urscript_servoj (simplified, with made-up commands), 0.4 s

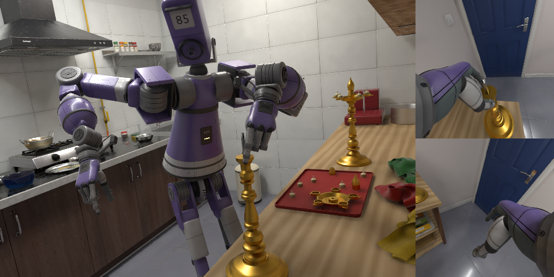R joints 78 134 -105 136 35 -18 80, 202 -456 172, 15 21 -97, 82 -57 0, 52, tips 15 1 124, 15 93 125, 7 43 75, -10 40 66. L joints 91 2 -59 69 65 -70 29, 548 -167 306, -19 -28 -94, -81 58 -1, 23, tips 20 -21 124, 18 -72 126, 6 -45 63, -10 -43 56. Torso joints 501. Base. Camera 1151 -591 505, -86 46 -19, 49 86 -12
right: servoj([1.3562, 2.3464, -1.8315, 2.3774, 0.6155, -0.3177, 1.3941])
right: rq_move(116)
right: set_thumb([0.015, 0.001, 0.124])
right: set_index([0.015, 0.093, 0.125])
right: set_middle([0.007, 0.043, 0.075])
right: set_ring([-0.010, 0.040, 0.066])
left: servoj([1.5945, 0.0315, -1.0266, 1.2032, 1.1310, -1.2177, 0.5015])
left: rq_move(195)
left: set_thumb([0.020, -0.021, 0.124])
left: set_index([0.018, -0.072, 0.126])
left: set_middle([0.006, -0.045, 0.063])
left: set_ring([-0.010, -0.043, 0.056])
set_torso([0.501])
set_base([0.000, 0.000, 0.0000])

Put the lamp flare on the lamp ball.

right: rq_move(117)
right: set_thumb([0.015, 0.001, 0.125])
left: servoj([1.5945, 0.0316, -1.0264, 1.2027, 1.1312, -1.2189, 0.5014])
left: rq_move(171)
left: set_thumb([0.019, -0.012, 0.124])
left: set_index([0.019, -0.080, 0.126])
left: set_middle([0.006, -0.045, 0.065])
left: set_ring([-0.010, -0.042, 0.058])
set_base([0.000, 0.000, 0.0001])
